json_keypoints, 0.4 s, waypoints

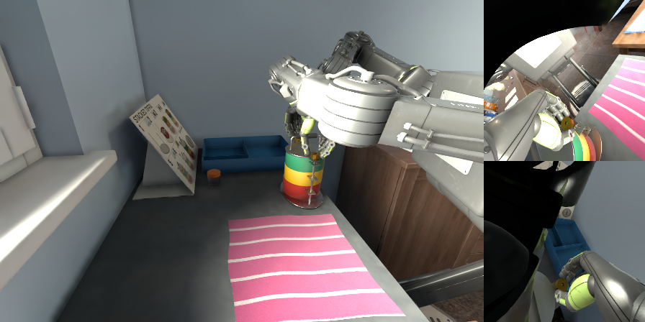R 414 -200 177, -5 3 -100, 83 -56 -6, 24, tips 15 28 124, 21 66 125, 3 67 125, -13 60 122, -28 63 110. L 370 -57 177, 4 -1 -100, 100 -8 4, 24, tips 17 -28 124, 22 -66 125, 4 -66 126, -12 -59 122, -28 -62 109. Base. Camera 456 565 420, 17 -90 -41, -98 -18 -1
{"right": {"points": [419.8, -204.0, 296.6, 396.0, -188.1, 178.0, 432.2, -212.5, 175.6], "thumb": [14.5, 27.5, 124.2], "index": [21.0, 65.8, 125.3], "middle": [3.5, 66.6, 125.3], "ring": [-12.5, 59.7, 122.0], "little": [-27.6, 62.5, 109.6]}, "left": {"points": [365.1, -56.1, 296.6, 391.9, -59.1, 177.7, 348.6, -55.5, 175.8], "thumb": [16.7, -27.5, 124.1], "index": [21.9, -66.2, 125.1], "middle": [3.6, -65.9, 125.8], "ring": [-12.4, -59.5, 121.9], "little": [-27.6, -61.8, 109.3]}, "base": [0.0, 0.0, 0.000]}

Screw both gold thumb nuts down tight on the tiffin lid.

{"right": {"points": [419.9, -203.9, 297.0, 390.3, -184.4, 178.8, 438.1, -216.5, 175.6], "thumb": [14.5, 20.5, 124.2], "index": [21.1, 72.9, 125.4], "middle": [3.5, 73.6, 125.3], "ring": [-12.5, 73.7, 122.0], "little": [-27.6, 74.6, 109.6]}, "left": {"points": [365.1, -57.2, 297.9, 399.2, -60.5, 179.2, 341.0, -55.8, 176.8], "thumb": [15.7, -20.5, 124.1], "index": [20.9, -72.5, 125.0], "middle": [3.6, -73.8, 125.7], "ring": [-12.4, -74.0, 121.9], "little": [-27.6, -74.8, 109.3]}, "base": [0.0, -0.1, 0.000]}
